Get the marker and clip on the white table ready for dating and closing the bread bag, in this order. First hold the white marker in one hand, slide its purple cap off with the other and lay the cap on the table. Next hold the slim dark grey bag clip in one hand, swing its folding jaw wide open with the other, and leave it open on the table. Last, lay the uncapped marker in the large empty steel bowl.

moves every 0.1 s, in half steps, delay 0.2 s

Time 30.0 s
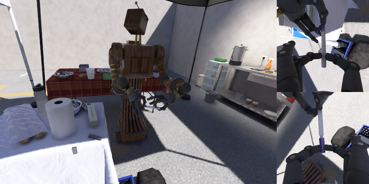C523 R513611450569571486452531418007t500486629i523578645m500510632r477578645e449616527 L532605436422561487555577533006t500515629i523420644m500490631r477418643e561583527

R473506518
R475506517t500517488i500498501m500472476r500498501 Lt500483488i500501501m500527476r500503501
R481504515t500514490i500495502m500476481r500495502 Lt500482486m500529473
Rt500511493i500494502m500481486r500494502 Lt500484488i500502501m500526477r500502501
Rt500509494i500498501m500483488r500498501 Lt500488491i500504502m500522482r500505502
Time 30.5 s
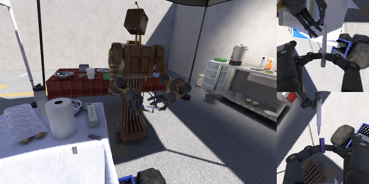C523 R507613454569571486452530418007t500486629i523578645m500510632r477577645e442618530 L532605436422562487555576533006t500515629i523422645m500491631r477422645e561583527

R500498500i500501500r500502500 Lt500491494m500517487
Ri500503499r500503499 Lt500493495i500502500m500515489r500502501
Li500500499r500499500
Lt500492495i500498499r500497499
R499494498497504500500t500508496i500502500m500486491r500502499
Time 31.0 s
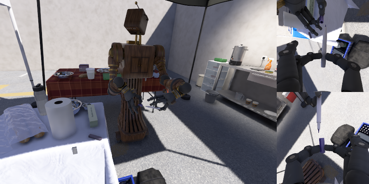C523 R506613455569571486452531418007t500486628i523575646m500510631r477575646e440619530 L532605436422562487555576533006t500515629i523426647m500491630r477426647e561583527

R496482495491508502500t500507496m500488492
R479466489486520505500t500506497i500501500m500489493 Li500499499r500498499
R451452479482536506500t500505498m500490494
R422452474483548508500m500491495
R400462471492554506500
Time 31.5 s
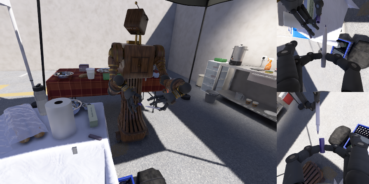C523 R504609453567571477445525420007t500485628i523578646m500510631r477577645e440619531 L532605436422562487555576533006t500515629i523424646m500491630r477424646e561583527

R387476468500558503500t500506497m500490494
R383490469505558504500m500489493
R383502469511556504500t500507496m500488492
R385510467514556505500m500487492
R385520467518558507500t500508496
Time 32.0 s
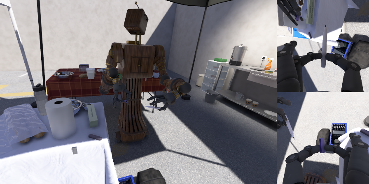C523 R476601444542572445412517456007t500485629i523578646m500510631r477577645e417616531 L532605436422562487555576533006t500515629i523423645m500491630r477423645e561583527

R386530466519560508500t500507496m500488493
R389538464521560511500t500506497m500490494
R394546463524560515500t500507496m500488493
R399552464526558518500m500487492
R406560463527558522500t500508496
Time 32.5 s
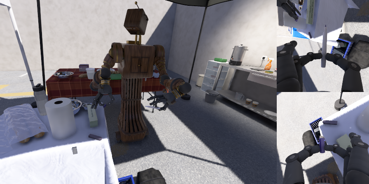C523 R444608435505583445402514511007t500485629i523578646m500510631r477577645e401607526 L532605436422562487555576533006t500515629i523423645m500491630r477423645e561583527

R418566465527556525500
R430568468526550528500
R447566473524542525500
R461558479519532521500
R475552487512522516500
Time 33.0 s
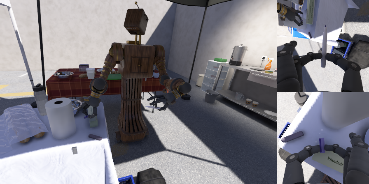C523 R418625425465590475421486560007t500485629i523578646m500510631r477577645e415606515 L532605436422562487555576533006t500515629i523423645m500491630r477423645e561583527

R488548491507512510500
R496542495
R500532500t500507496m500489493
R501524502500500500500t500504498m500492496
R501518502m500494496r500501500
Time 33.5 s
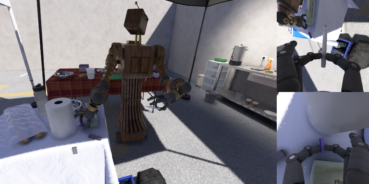C523 R411639422451587493436470571007t500485629i523578646m500510631r477577645e424604509 L532605436422562487555576533006t500515629i523423645m500491630r477423645e561583527

R502510499i500501499r500502499
R500504500i500502499m500493496
Ri500501499m500491495
R500502500500500500500t500505498m500490495
Rt500505497m500489493r500499501
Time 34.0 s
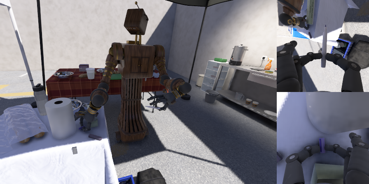C523 R411643422451587492436470571008t500486628i523578645m500511631r477579644e424604510 L532605437422562487555576533006t500515629i523423645m500491630r477423645e561583527

Rt500503499m500494497r500499500
Rt500499500m500500501r500499500
Rt500498500m500502500r500501500
Rt500497500m500503499r500501500
Rt500495500m500503499
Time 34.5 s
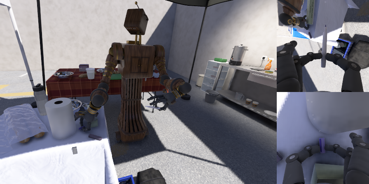C523 R411643422451587492436471571008t500486628i523578644m500512632r477578645e424604510 L532605437422562487555576533006t500515629i523423645m500491630r477423645e561583527

Rt500491501i500507497m500508499r500506497
Rt500490501i500515492m500507499r500514492
Rt500490502i500516490m500504499r500514492
Rt500492502i500513491m500501500r500513491
Ri500511492r500511492
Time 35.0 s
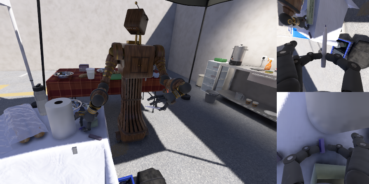C523 R411642422451587492437471572021t500480628i523585642m500519631r477585642e424604510 L532605437422562487555576533006t500515629i523423645m500491630r477423645e561583527

Rt500495502r500509493
Ri500505496
hold
hold
R501500502t500497502
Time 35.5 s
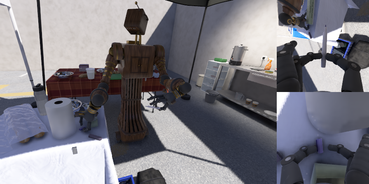C523 R411642422452587492436471572027t500475628i523602630m500520631r477602630e424604510 L532605437422562487555576533006t500515629i523423645m500491630r477423645e561583527

R501486502
R506464501499496498500t500494501m500504500
R517436502494492492500t500499500
R536422510485484481500t500502499
R555416516477474470500 L500498503
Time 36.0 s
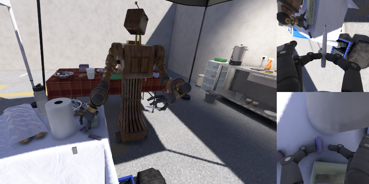C523 R411639422452587491435472571031t500472630i523602629m500521631r477602630e423604510 L532605436422562487555576533006t500515629i523423645m500491630r477423645e561583527

R570418519472466466500
R584422524470460467500
R595432528470456470500
R602440528468454474500
R606448530467454477500
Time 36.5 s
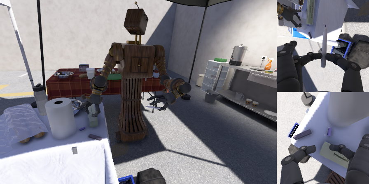C523 R428617425481591463416504554033t500474629i523602629m500524631r477602630e411606517 L532605437422562487555576533006t500515629i523423645m500491630r477423645e561583527

R609456530468452481500
R613462529471452485500
R615470528470452487500
R616476530472452489500
R614484531476452491500
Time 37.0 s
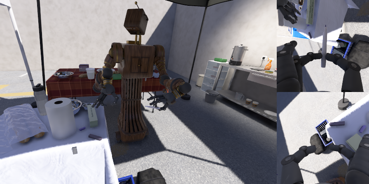C523 R457603433519576438405531508032t500474629i523602629m500524631r477602630e410611527 L532605437422562487555576533006t500515629i523423645m500491630r477423645e561583527

R615490528476450491500
R616498527477448493500
R614504524481450492500
R610510519484450489500
R599514515487454490500
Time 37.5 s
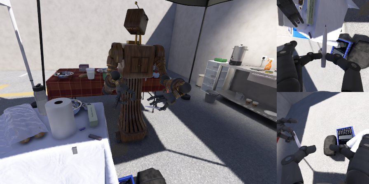C523 R490599441554558439416534457032t500474629i523602629m500524631r477602630e430620536 L532605437422562487555576533006t500515629i523423645m500491630r477423645e561583527

R581520511492460493500
R563522507497468492500
R546520505498478494500
R534520502500486497500
R529522498
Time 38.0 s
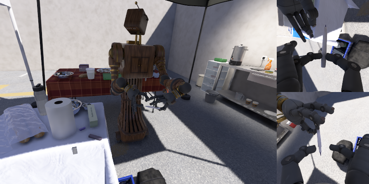C523 R516603445579547460442534425032t500474629i523602629m500524631r477602630e446621537 L532605437422562487555576533006t500515629i523423645m500491630r477423645e561583527

R525522496500498500500
R519520498
R512514499
hold
hold
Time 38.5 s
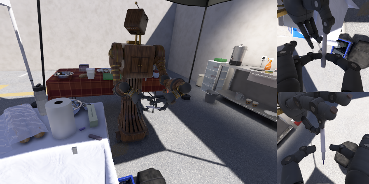C523 R524609445582546466448534422032t500474629i523602629m500524631r477602630e452621538 L532605437422562487555576533006t500515629i523423645m500491630r477423645e561583527

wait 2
R499498498
R496496498t500505500m500495500 Lt500492496i500499500m500515488
R497496500t500506500
Rm500495500
Rm500495500
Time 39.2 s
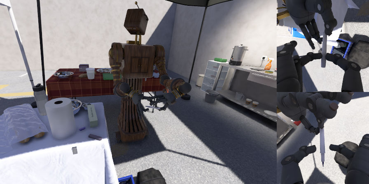C523 R524609444582546465448534422031t500475629i523602629m500523631r477602630e453621538 L532605437422562487555576533006t500515629i523423645m500491630r477423645e561583527

Rt500502500m500495500
Rt500503500m500495500
Rt500503500m500495500
Rt500504500m500495500
Rt500504500m500495500
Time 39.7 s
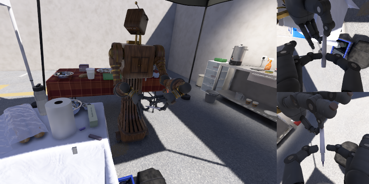C523 R524609445582546465448534422018t500480630i523602629m500515631r477602630e453621538 L532605437422562487555576533007t500516629i523422645m500491630r477423645e561583527

Rt500505499m500495499
Rt500500499m500499499
Rt500503497i500499501m500494496r500499501
Rt500506496i500496504m500489493r500496504
Rt500508495i500493506m500486492r500494505
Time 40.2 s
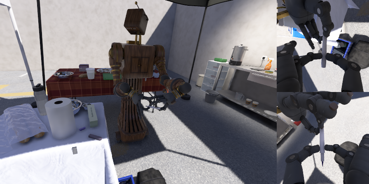C523 R524609445582546465448534422010t500483629i523602630m500511631r477602630e453621538 L532605437422562487555576533007t500516629i523422645m500491630r477423645e561583527

Ri500493506r500493506
Rt500509495i500493505m500486492r500494505
Ri500493505r500494505
Rr500494504
Rt500508496i500493504
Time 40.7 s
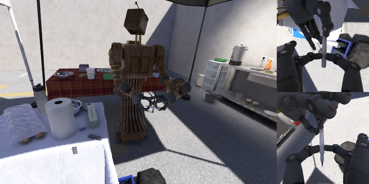C523 R524609444582546465448534422008t500484628i523593637m500510630r477594636e453621538 L532605437422562487555576533007t500516629i523422645m500491630r477423645e561583527

Rr500497502 Lt500494496m500511492
Ri500495503r500495503 Lt500498499m500504498
Ri500495503 Lt500501500m500499500
Lt500502500m500498500
Lt500504500m500497500
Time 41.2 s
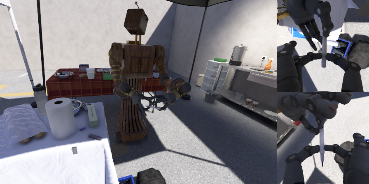C523 R524609444582546465448534422008t500485629i523585642m500510630r477587641e453621538 L532605437422562487555576533007t500516629i523422645m500491630r477423645e561583527

Rr500498501 Lt500505500m500496500
Lt500512501i500488494m500487500r500488494
Lt500507500i500483491r500486492
Rr500498501 Lt500503500i500482489m500492500r500486492
Li500489492r500487491
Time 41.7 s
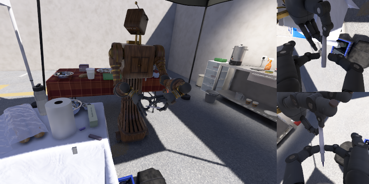C523 R524609445582546465448534422007t500485629i523582644m500509630r477584643e453621538 L532605436422562487555576533027t500525629i523412640m500480630r477414641e561583527

Li500492493r500489492
Li500493493r500491493
Li500492493
Rr500498501
Li500496496
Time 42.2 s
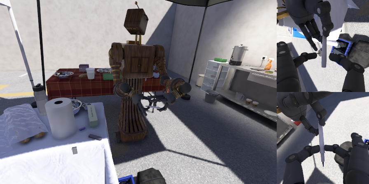C523 R524609445582546465448534422007t500485629i523582644m500509630r477582643e453621538 L532605437422562487555576533029t500525629i523402633m500478630r477399631e561583527

hold
Li500498498
Li500496496
Li500496496
R498500501 L503496500
R489504508 L512490503i500496496
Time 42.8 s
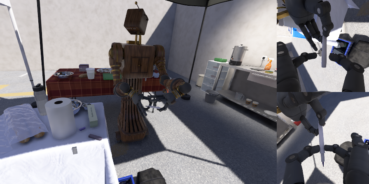C523 R524609445582546465448534422007t500485629i523582644m500509630r477581644e453621538 L532605437422562487555576533029t500525629i523400632m500478630r477398629e561583527

R475510517 L522480506i500496496
R450518523504506509500 L536468508
R427522526509514521500 L549460508
R407520516511528532500 L553458507
R394512506516540538500 L549462505
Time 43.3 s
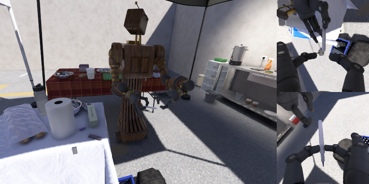C523 R513613449576553463441532426007t500485629i523582644m500509630r477581644e444623542 L539599438422562487555576533029t500525629i523401632m500478630r477398629e566582527

R384506503517550535500 L535472503
R380504504513556530500 L521484501
R378504505511558524500 L508492501
R378502505509560521500
R379504507507564520500
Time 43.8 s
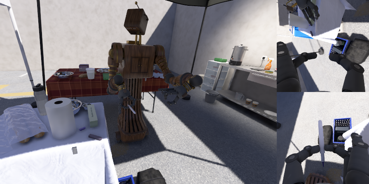C523 R484616450540575447411519460007t500485629i523582644m500509630r477581644e435623544 L548592438422562487555576533029t500525629i523401632m500478630r477398629e571578526

R382502507505566516500
R389504507503568513500
R395506507501568512500
R405506507498568511500
R413510508498570511500
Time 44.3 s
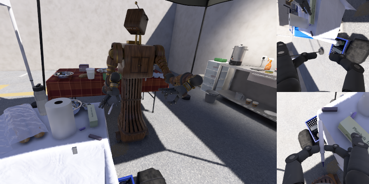C523 R452617451494580441402507519007t500485629i523582644m500509630r477581644e423622546 L548592439422562487555576533029t500525629i523401632m500478630r477398629e571578526

R424512510496570511500
R434514510494568512500
R450516508494562512500
R465520507494554512500
R476530505496540508500m500486491
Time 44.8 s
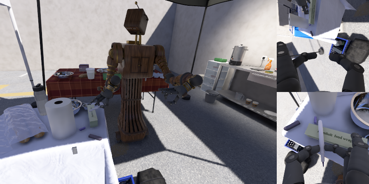C523 R430620454453576455432501573007t500485629i523582644m500509630r477581644e426623546 L548592439422562487555576533029t500525629i523401632m500478630r477398629e571578526

R485536504496526505500
R491532502
R498526501
R500520500500500500500
R500516500
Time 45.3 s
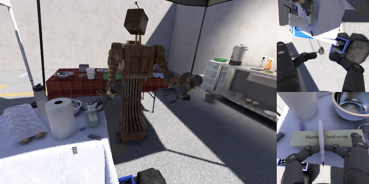C523 R425628455438572467453500588007t500485629i523582644m500509630r477581644e432624546 L548592439422562487555576533029t500525629i523401632m500478630r477398629e571578526

hold
hold
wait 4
R501498502
hold
hold
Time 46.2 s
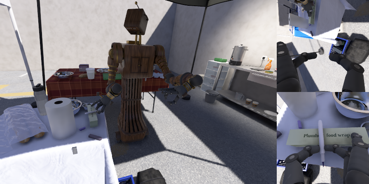C523 R425631455438572467453500588007t500485629i523582644m500509630r477581644e432624547 L548592439422562487555576533029t500525629i523401632m500478630r477398629e571578526

hold
Rt500504498m500492495
Rt500501500m500499500
Rt500498500m500501500
Rt500497500m500502500
Rt500496499m500503499
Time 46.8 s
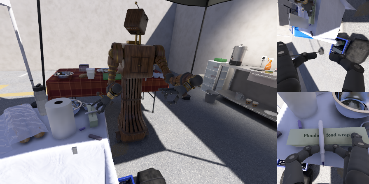C523 R425631455438572467453500588008t500484629i523582644m500510631r477581644e432624547 L548592439422562487555576533029t500525629i523401632m500478630r477398629e571578526

Rt500493499i500506497m500509499r500506497
Rt500494500i500512493r500513492
Rt500498500i500514490m500506500r500516489
Rt500500501i500510492r500514490
Rr500510492
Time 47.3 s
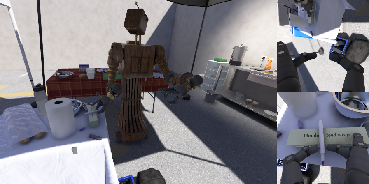C523 R425631455438572467453500588022t500478628i523588641m500518630r477586642e432624547 L548592439422562487555576533029t500525629i523401632m500478630r477398629e571578526

Ri500505496r500506495
hold
Rr500502498
Ri500505496
R501494502r500501499
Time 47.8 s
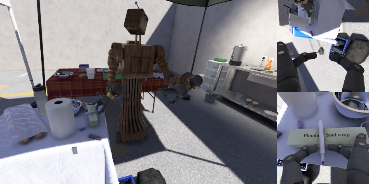C523 R425631455438572467453500588024t500478629i523594636m500520630r477601630e432624547 L548592439422562487555576533029t500525629i523401632m500478630r477398629e571578526

R502484503
R508472501i500504496
R516458501i500504496
R519452495
R521456491i500502498
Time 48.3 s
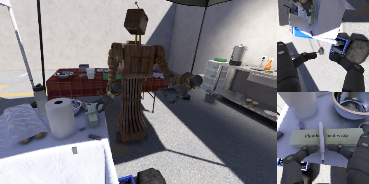C523 R426628456438572467453500588024t500478629i523599633m500520630r477602629e434624546 L548592439422562487555576533029t500525629i523401632m500478630r477398629e571578526

R517466489
R512478493
R505488496i500506495
R502496499i500506495
Ri500506494
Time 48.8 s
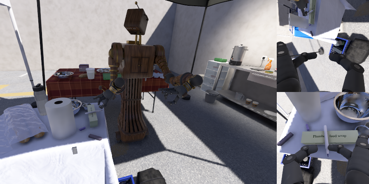C523 R430617454439572467453500588024t500478629i523597634m500520630r477602629e442622540 L548592438422562487555576533029t500525629i523401632m500478630r477398629e571578526

Ri500503498
Ri500502498
Rt500498502i500502498m500502502
Rt500488511m500513511
Rt500470517m500533517
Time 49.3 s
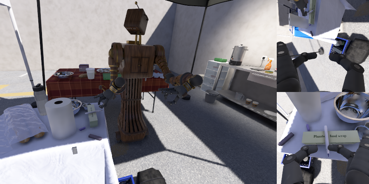C523 R431617453438572467453500588024t500478629i523602630m500520630r477602629e442622540 L548592439422562487555576533029t500525629i523401632m500478630r477398629e571578526

Rt500458515m500542514
Rt500458506m500536506
Rm500525499
Rt500485497
hold
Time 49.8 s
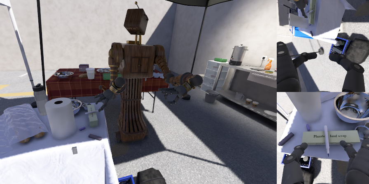C523 R431617453438572467453500588105t500439648i523603629m500562648r477602629e442622540 L548592439422562487555576533029t500525629i523401632m500478630r477398629e571578526

hold
Lt500502502m500497502
Lt500512511m500487511
Lt500530517m500469517
Lt500540515m500461514
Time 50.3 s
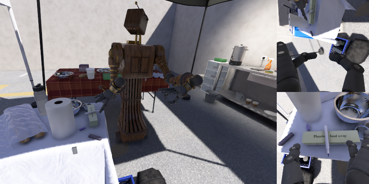C523 R431617453438572467453500588126t500425645i523603629m500574647r477602629e442622540 L548592439422562487555576533030t500525629i523401632m500477631r477398629e571578526

Lt500539506m500467506
Lm500477500
Lt500513497
Lm500495499
hold
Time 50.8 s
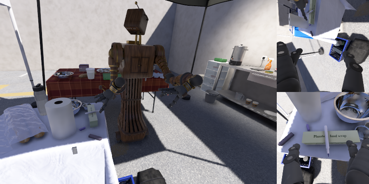C523 R431617453438572467453500588126t500424645i523603629m500574646r477602629e442622540 L548592439422562487555576533122t500570647i523401632m500431648r477398629e571578526

R502500493503496500500t500509500m500491500 Lt500493500i500497497m500508500
R504504479506490501500t500513500m500488500 Lt500487500m500512500
R508510458512476499500t500512500m500488500 Lt500488500m500511500
R515516433520460500500t500509500m500489500 Lt500491499m500510499
R518520418526448501500t500507500m500489500 Lt500494499m500510499
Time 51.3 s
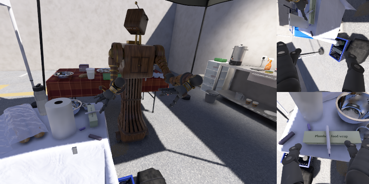C523 R431618451439572467450498587117t500431645i523603629m500566647r477602629e442622538 L548592439422562487555576533116t500568645i523401632m500434647r477398629e571578526

R517520414527440502500t500507500m500489500 Lt500494500m500510500
R517518417527436502500t500506500m500489500 Lt500494500m500512500
R515516421527436499500t500507500m500489500 Lt500493500m500512500
R513514427527436499500t500507500m500489500 Lt500492500m500512500
R507510434526434501500t500508500m500488500 Lt500492500m500512500
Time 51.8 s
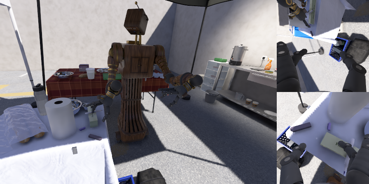C523 R436623430456580459416480551089t500443646i523603629m500550647r477602629e436616525 L548592438422562487555576533090t500557645i523401633m500450647r477398629e571578526

R505508441523434500500t500509500m500488500 Lt500492500m500512500
R504506446522434499500t500509500m500488500 Lt500491500m500512500
R504506452522434496500t500509500m500490500 Lt500491500m500506500
R501504459521434494500t500509499m500494499 Lt500491500m500505500
R500504464518434491500t500509499m500496499 Lt500489500m500504500
